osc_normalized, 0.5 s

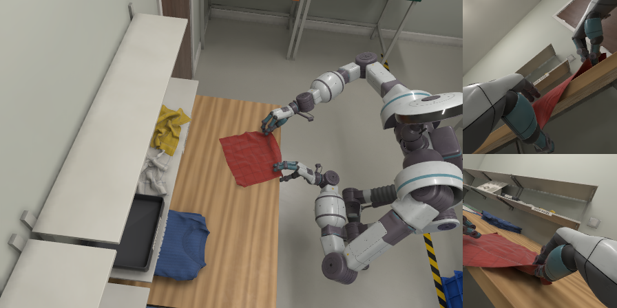R 696 -235 821, 49 41 -77, 71 32 62, 0, tips 20 50 154, 33 61 155, 6 62 155. L 611 -27 755, 91 9 -40, -40 -4 -92, 104, tips 21 4 153, 30 -120 155, 5 -120 155. Base. Camera 852 932 2194, 1 -59 -81, -99 -10 7

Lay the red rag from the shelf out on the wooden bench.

[0.000, 0.000, 0.000, 0.000, 0.000, 0.000, 1.00, 0.000, 0.000, 0.000, 0.000, 0.000, 0.000, 0.000, 0.000, 0.000, 0.036, -0.005, 0.021, 0.000, 0.000, 0.000, -0.64, 0.000, -0.019, 0.003, -0.003, 0.010, 0.003, 0.003, 0.008, 0.000, 0.000, 0.000, 0.000]
